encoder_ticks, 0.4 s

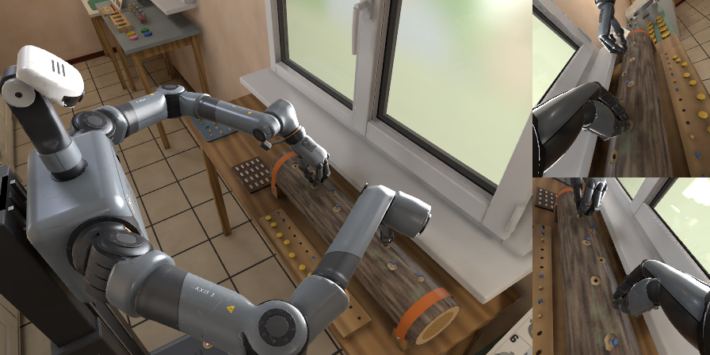R joints 57 66 -54 88 96 -57 -19, 656 -253 1040, -5 0 -100, 68 74 -4, 0, tips 17 39 124, 24 52 125, 6 54 125, -13 40 64. L joints 62 50 -62 102 73 -52 3, 614 25 1038, 5 0 -100, -51 86 -2, 0, tips 17 -40 123, 24 -55 125, 6 -56 124, -13 -41 63. Torso joints 739. Base. Camera 197 -682 1802, 26 69 -67, 90 -43 -10
2696,2804,1433,3054,3138,1404,1834,0,17,39,124,24,52,125,6,54,125,-13,40,64,2759,2617,1339,3204,2882,1456,2082,0,17,-40,123,24,-55,125,6,-56,124,-13,-41,63,739,0,0,2048

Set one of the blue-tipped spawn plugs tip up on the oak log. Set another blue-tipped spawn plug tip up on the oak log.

2694,2804,1433,3055,3136,1407,1832,0,17,42,123,24,50,124,6,52,124,-13,40,64,2757,2616,1338,3203,2878,1457,2087,0,17,-43,122,24,-53,124,6,-56,124,-13,-41,63,739,0,0,2048
